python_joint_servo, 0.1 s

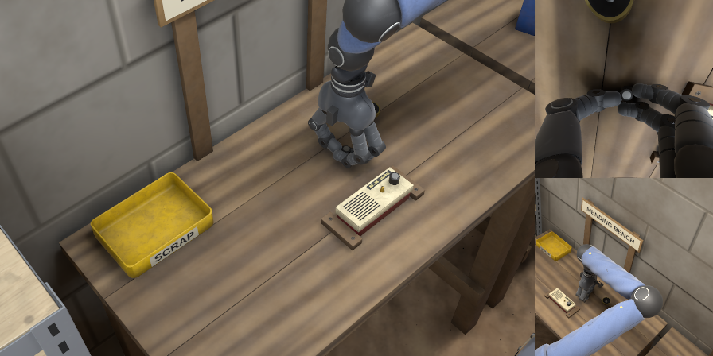R joints 122 22 -113 116 -68 22 -8, 651 -14 853, 0 0 -100, -98 -18 0, 4, tips 0 -15 159, 15 21 161, -15 2 156. Torso joints 460. Base. Camera 43 625 1820, 52 -39 -76, -63 -78 -3
arm.servo_j([2.134, 0.380, -1.966, 2.019, -1.194, 0.390, -0.138])
arm.gripper.move(0.004)
arm.move_thumb(0.000, -0.015, 0.159)
arm.move_index(0.015, 0.021, 0.161)
arm.move_middle(-0.015, 0.002, 0.156)
torso.move(0.460)
base.move(0.000, 0.000, 0.000)

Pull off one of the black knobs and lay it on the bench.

arm.servo_j([2.137, 0.380, -1.963, 2.019, -1.196, 0.394, -0.138])
arm.gripper.move(0.018)
arm.move_thumb(0.000, -0.023, 0.159)
arm.move_index(0.015, 0.029, 0.161)
arm.move_middle(-0.015, 0.015, 0.158)
